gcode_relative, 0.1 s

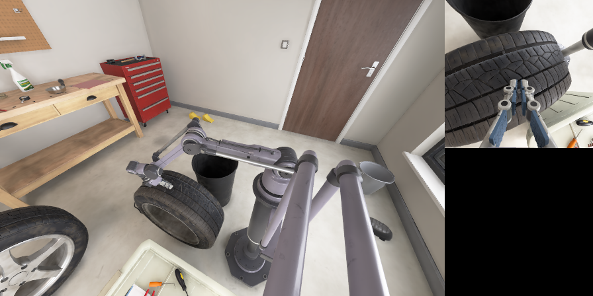R 532 75 686, -28 -38 -88, -92 36 13, 6. Camera 36 403 1396, 33 -69 -64, -90 -43 0

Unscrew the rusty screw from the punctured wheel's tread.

G91 G1 X0.0 Y0.0 Z0.0 A-0.4 B0.0 C1.9 S0.3
